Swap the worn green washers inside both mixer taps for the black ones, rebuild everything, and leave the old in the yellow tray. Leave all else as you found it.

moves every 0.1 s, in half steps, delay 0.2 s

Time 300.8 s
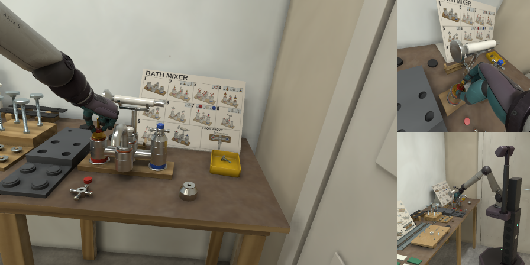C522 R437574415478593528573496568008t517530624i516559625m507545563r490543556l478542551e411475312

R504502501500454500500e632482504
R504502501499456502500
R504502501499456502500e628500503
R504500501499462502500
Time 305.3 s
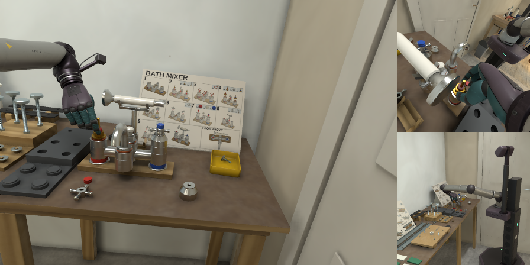C522 R435574415535593511539496408015t515526624i515568625m506544574r490540566l479539560e390523348

R501498496t500499500i500495500
Ri501495500
Rt500504499i500497499
Rt501509499i501494498m500500498r500500498l500501498
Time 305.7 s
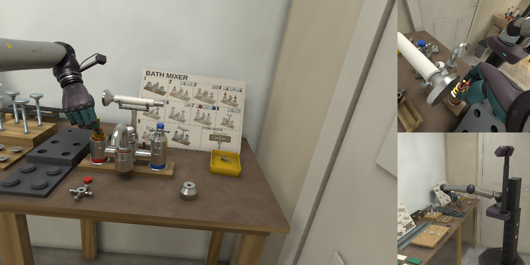C522 R435574415535593510539496408012t515526624i515562626m506544574r490540566l479539560e390523348

Rm500500497r500500497l501500497
R501498498500494500500i501494498m500500497r500500497l501500497
R501498496500476500500t500507498i501493498m500500497r500500497l501500498
R505498493500450500500m500500497r500500497l500500498
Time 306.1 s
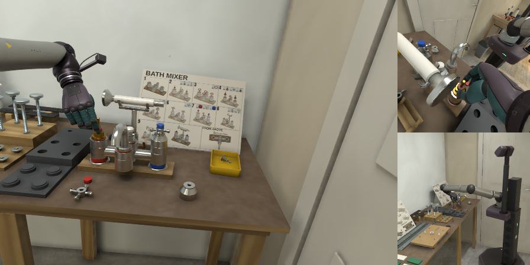C522 R435574415534593511539496408008t516530624i515561625m507544572r490540563l479539557e390523347

R505498491500420500500t500508498i502491498m500500497r500500497l500500498
R508498490500398500500t499508498i502489497m500500497r500500497l500500498
R510498491501386498500t499510497i502488496m500500497r500501497l500501498
R512498491501380498500t500511497i502487496m500500497l500501498
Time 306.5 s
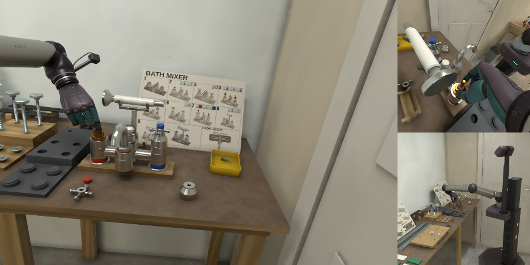C522 R435574415528593522568497426007t516531624i516561625m507544568r490540560l479539554e381516337

R511498493501378498500t500513496i502486495m500500497r500501498l500501498
R513498494501378498500m500500497r500501498
R512500496501378498500t500514496l500501499
R511500498501378498500r499501499
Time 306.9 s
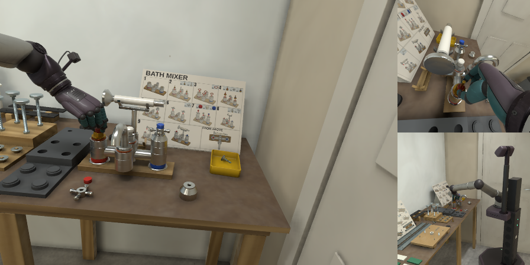C522 R436574415509593534598497482007t516530624i516560625m507545564r490541557l478541552e376501319

R513502500500380500500m500501499r499502499l500501499
R510502501500386500500
R508500501503406499500e662410492
R504500499503426499500e643436498
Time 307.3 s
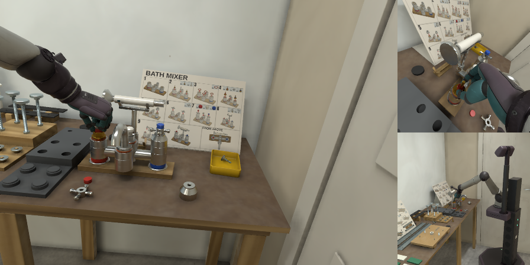C522 R437574415486594532589498545008t518530624i516559625m507545563r490543556l478542551e394482313

R504500499503442499500
R504500501502450501500
R504500501500454500500t496514496
R504500501500456500500
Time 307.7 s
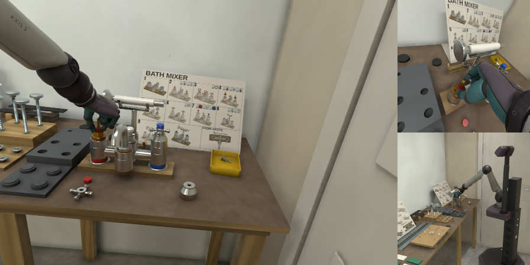C522 R437574415476593526567496574007t518531624i516560625m507546563r490543556l478542551e416473312

R504500501500456500500e631494502
R506500502502456501500
R506500502501466503500
R504498501501478503500
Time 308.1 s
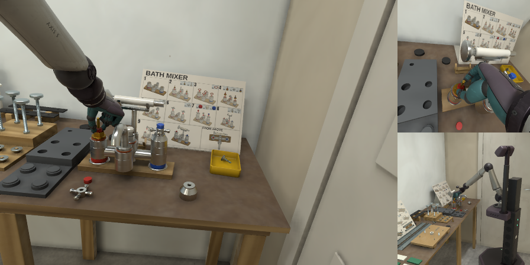C522 R437574416471594519547496588007t518531624i515561625m507546563r490543556l478542551e436471312

hold
hold
R503500499
hold
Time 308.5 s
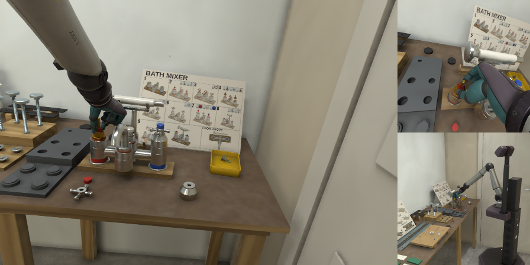C522 R437574416468593517538496592007t517531624i515561625m507546563r490543556l478542551e445472312

Rt497512497
R503500499500504500500t498505499i501494499
R503500499500506500500t500499500i500501500
R501500496500510500500t500498500i500503500
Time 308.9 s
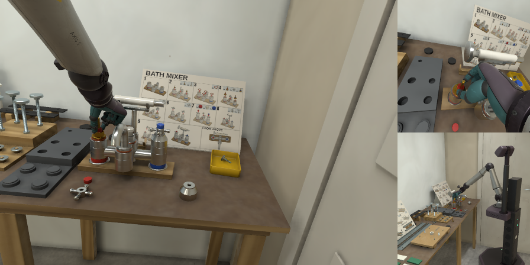C522 R437574416468593517538497592007t517531624i516561625m507545563r490543556l478542551e445472312

R501500496500510500500t500496500i500505500
R501500496501514498500t500496500
R501500496501518498500
R499498496500526500500t499497500
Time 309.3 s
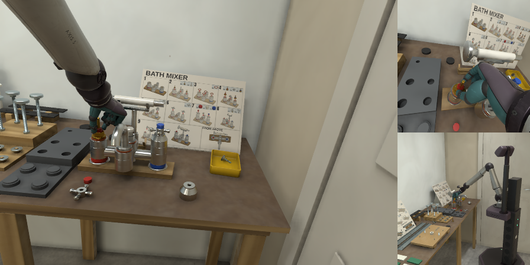C522 R437574416469593518543497590013t518527624i516565625m507545562r490543556l478542551e441471312

R498498495500534500500i500501500
R498498495502538501500
R498498495503544499500
R498496495501550498500t499501500m500499504r500499502l500499501e355530497
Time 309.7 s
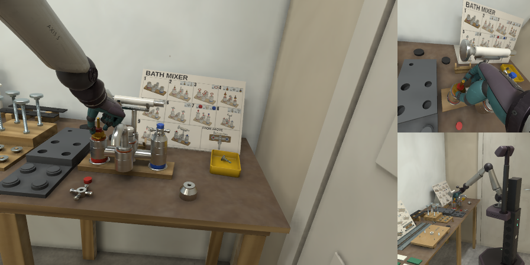C522 R437575415472593522557497582016t517525624i515567625m507545562r490543556l478542551e427471313

R498496495501558498500i500501500m500499506r500498506l501498505
R498494495501562498500t499501500m500500506r500499504l500499504e351554496
R498494495501570498500t499500500m499501504r501497504l501498504
R495494496501588498500m499500502r500498504l501498503
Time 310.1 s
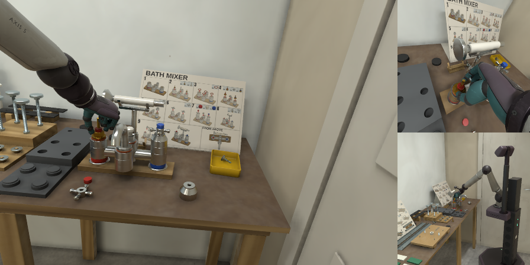C522 R437575415480593529578497563016t516525624i516568626m507544568r490542560l478540554e404477312

R493496495501606498500m500500502l501499503
R488496498501622498500m500500502r500500502
R486496497501628498500m500500502r500500502l500500501
R485498499501632498500m500500502l500500501
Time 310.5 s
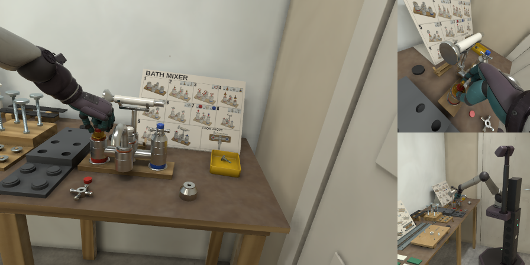C522 R437574415497593536599497517016t515525624i516568626m506545571r490540564l479539558e380493314

R487502500501632498500r500501501
R489504500498632499500r500501501l500501501
R493506502497630501500m500499501
R495504502497620501500
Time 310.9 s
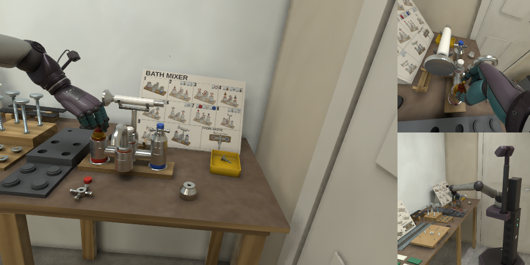C522 R435573415522593530586497449016t515525624i516568626m506545573r490540566l478539559e374513328

R497504501497602501500m500499501
R500502500497568501500m500500501
R503502497
hold
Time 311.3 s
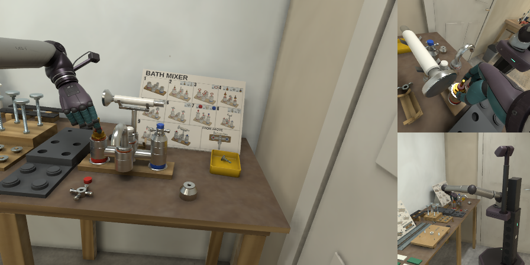C522 R434574416535593514544496410016t515525624i516568626m506543574r490540566l478539559e387524345

hold
hold
hold
R503498499499500502500
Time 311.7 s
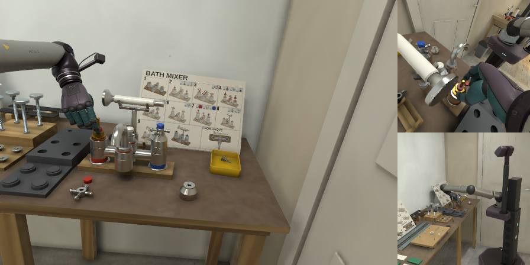C522 R435574415535593511538496408016t515525624i516568626m506544574r490540566l478539559e389525347

Rt500501500i500499500
Rt500505500i500495500
hold
Rt500505500i500495500
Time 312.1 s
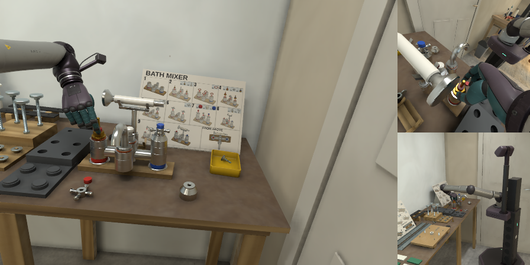C522 R435574415535593510538496408014t515527624i516567626m506544574r490540566l478539559e390525348

Rt500499500i500494500
Ri500494500
Rt500503499i500497499
Rt500509498i501493497m500500498r500500498l501500499
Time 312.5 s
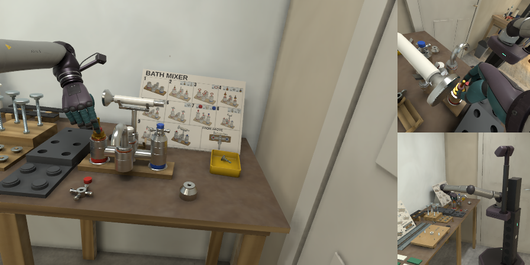C522 R435574415535593510538496408010t515528625i515561626m506544574r490540566l478539559e390525348

R501500498t501513497i502490496m500500497r500500497l501500497
R501500496500486500500i502488496m500500497
R502498494500466500500t501511497m500500497r500500497l501500497
R505498493500436500500t500511497i502488496m500500497r500500497
R507498492500410500500t500512497i502487496m500500497l500500498
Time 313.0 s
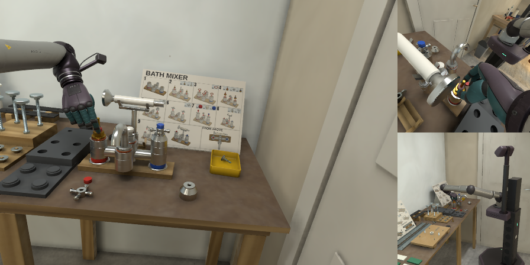C522 R435574415534593511541496409007t516531624i516561625m507544571r490540563l479539557e388524346

R510498491500392500500t499513496i502486495m500500497r500500497l500500498
R510498491500382500500m500500497l500500498
R511498493501380498500t500513496m500500497r500501497l500501498
R511498493501378498500
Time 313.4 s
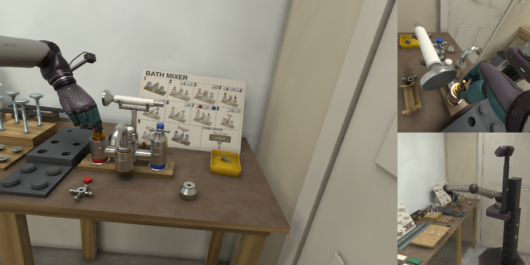C522 R435574415525593525577497437006t516531624i515561625m507544567r490540560l479539554e376514331

R512498496501378498500m500500497r500501498l500501498
R512500496501378498500
R513500498503378499500
R511502500502380501500t500515496i502488496m500501499r499501499l500501499
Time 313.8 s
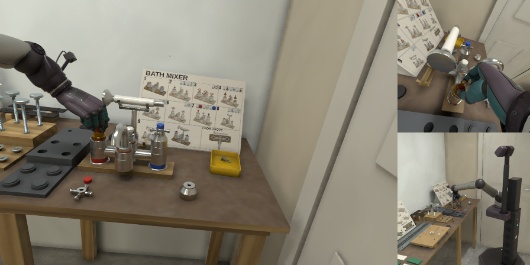C522 R436574415504594535600497497007t515530624i516560625m507544564r490541557l478541552e378497316

R510500501503394499500
R506500502503414499500e663414496
R504500501503434499500
R504500501502446501500
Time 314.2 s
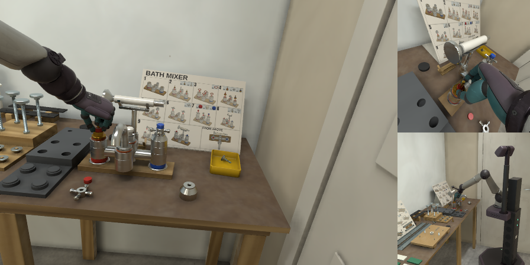C522 R437574415482594531583497556007t518530624i516559625m507545563r490542556l478542551e402478312

R504500501502452501500
R506500502500454500500e633478503
R504500501500454500500
R503500503500456500500t497514496r500501500
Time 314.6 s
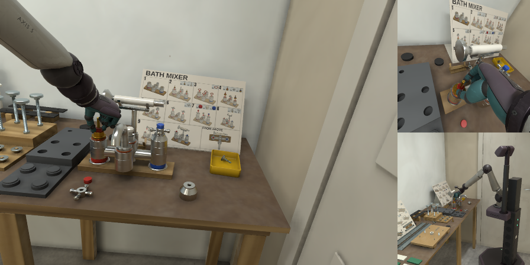C522 R437574415474593525563496578007t518531624i516560625m507545563r490542556l478542551e423472312

R503498503502458501500e620502502
hold
R504498501501484503500
hold
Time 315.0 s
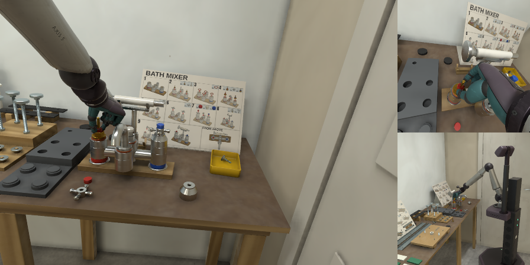C522 R437574416470594518542496590007t517531624i516560625m507545563r490543556l478542551e441471312

hold
hold
hold
R501498498500504500500t498510497i502491497
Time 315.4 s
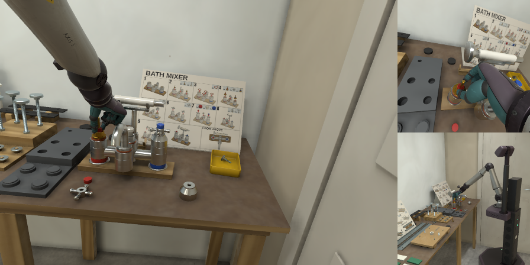C522 R437574416468593517538496592007t517531624i516560625m507545563r490543556l478542551e443471312

R501498498500508500500t499503499i500497499
R501498498500510500500t500499500i500501500
R501498498500510500500t500497500i499503500
R501500496500514500500t500495500i500506500m500500501
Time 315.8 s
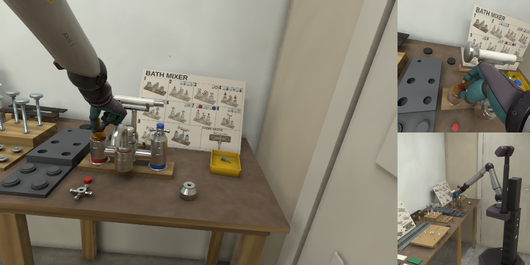C522 R437574416469593518540496591008t517530624i515561625m507545563r490543556l478542551e441471312

R501500496500520500500t499495500i500506500m500500502r500498504l500499501
R499500496500528500500m500498507r500499504l501498505
R498498495500536500500t499500500m500498508r500498507l500499504
R498498495500540500500t499501500m499499508l501499506e382514498
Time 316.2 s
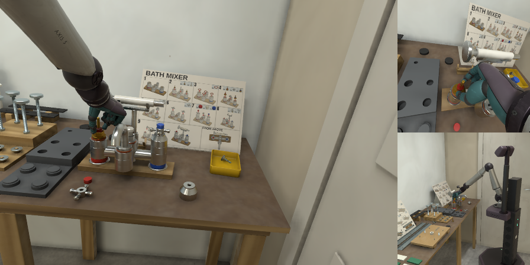C522 R437574416470593520548497588016t516525624i515567625m507545564r490542558l478541551e433471313

R498498495500546500500m499499503r500499505
R498498493501552498500m500500502r500500502l501499504e357536496
R498496495501560498500m500501502r500500502l500500502
R498494495503564499500m500501502l500500501e349560495
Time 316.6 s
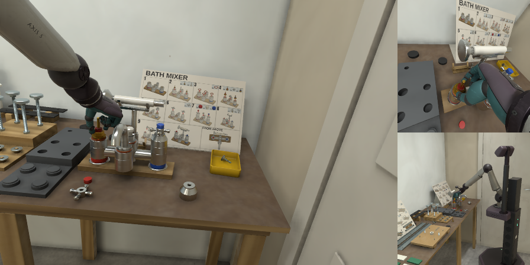C522 R437575415474593525566498575015t515525624i515568625m506543572r490540565l479539558e414474312

R497494497503574499500
R495494496501594498500
R491494497501612498500
R486494497501624498500
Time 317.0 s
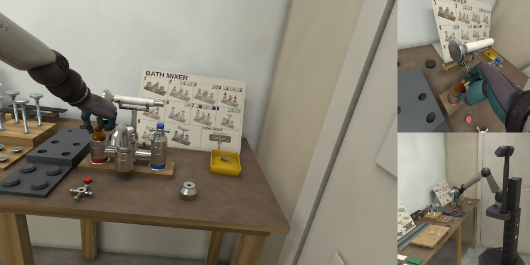C522 R437574415485593532588497548016t515525624i515568625m506544574r490540566l479539559e390485312

R485498499501630498500
R488502498501632498500
R489504500498632499500
R491504501498632499500
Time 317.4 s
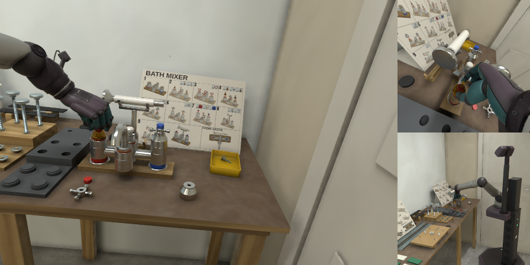C522 R436573415508593535599497485016t515525625i515568625m506544574r490540566l479539559e372508320

R493504502497626501500
R495504502497616501500
R497504501497592501500
R501502498497560503500
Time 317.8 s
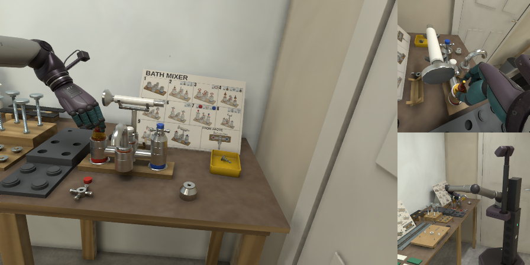C522 R435573416530593522566497425016t515525625i515568625m506544574r490540566l479539559e380522340

R503502497
hold
hold
hold
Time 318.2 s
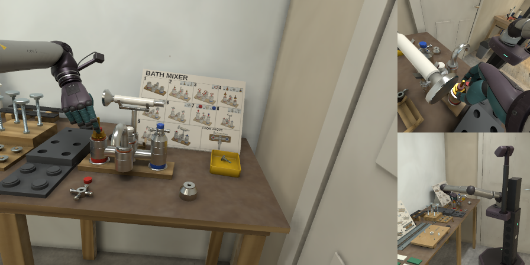C522 R434574415535593511539496408016t515525625i515568625m506544574r490540566l479539559e389526348

hold
hold
Rt500505500i500496500
Rt500506500
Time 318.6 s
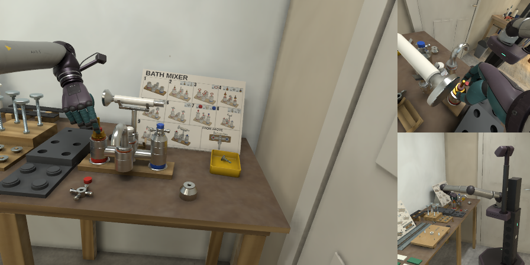C522 R435574415535593510538496408016t515525625i515568625m506544574r490540566l479539559e389526348

Ri500496500
Rt500502500i500495500
Rt500499500
Ri500495500
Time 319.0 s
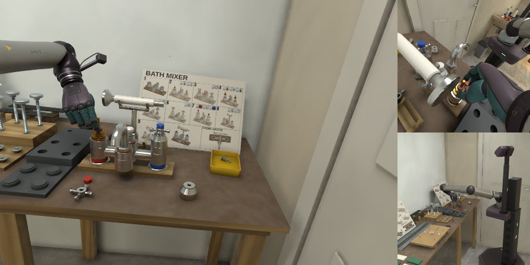C522 R435574416534593510538496408009t515529625i516563625m506544574r490540566l479539559e389526348

Rt500505499i500497499
Rt501512497i501493497m500500498r500500498l500500498
Rt501516495i502487495m500500497r500500497l501500497
Ri502486495m500500497r500500497
R501498496500498500500t501513496m500500497r500500497l501501497
R502498494500480500500m500500497r500500497
